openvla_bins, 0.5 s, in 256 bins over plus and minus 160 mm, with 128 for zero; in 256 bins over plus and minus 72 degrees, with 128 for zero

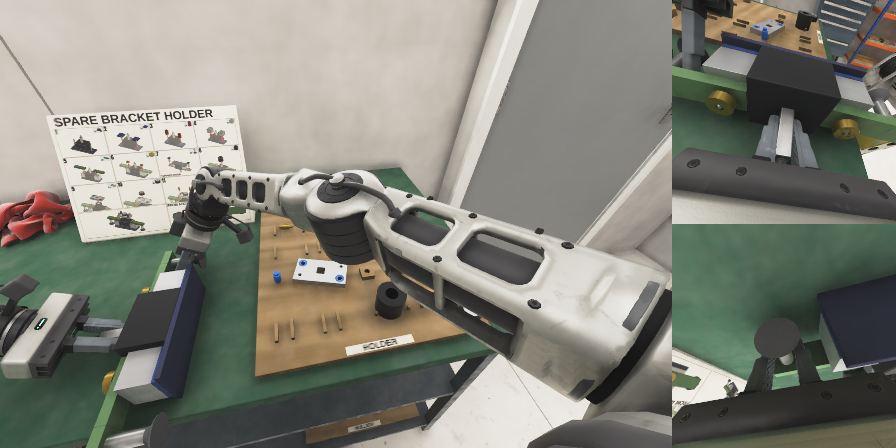R -323 79 551, -55 71 44, 20 63 -75, 26. L -349 189 436, 87 25 44, 20 63 -75, 16. Base. Head -20 40. Camera 1258, 0 -76 -64

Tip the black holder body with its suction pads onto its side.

166 90 100 129 127 126 59 128 128 128 128 128 128 0 128 128 128 128 128
